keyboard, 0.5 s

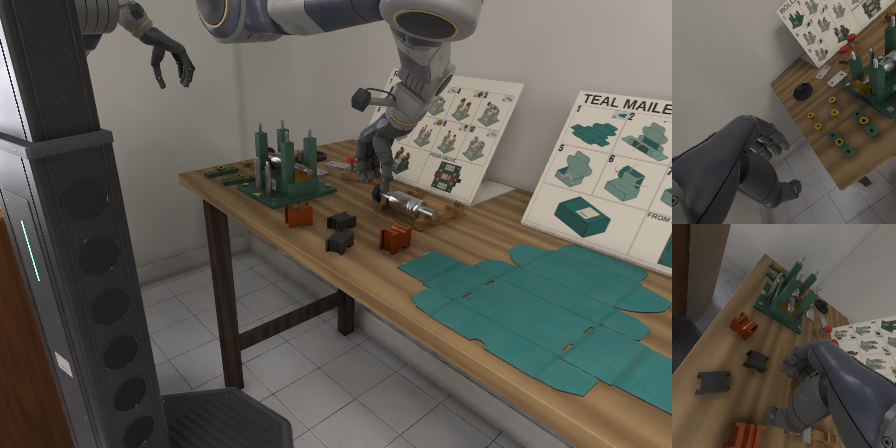R 75 290 850, 0 100 0, -47 1 88, 50, tips 15 14 125, 21 79 125, 4 79 125, -13 80 121, -28 82 109. L -422 167 1273, 0 100 0, -83 0 -56, 44, tips 15 -17 124, 21 -76 126, 4 -77 126, -13 -77 122, -28 -79 109. Base. Camera 411, 0 41 91, 100 0 0

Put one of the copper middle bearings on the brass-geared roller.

R> d32 f40 s45 q13 x1 L> d1
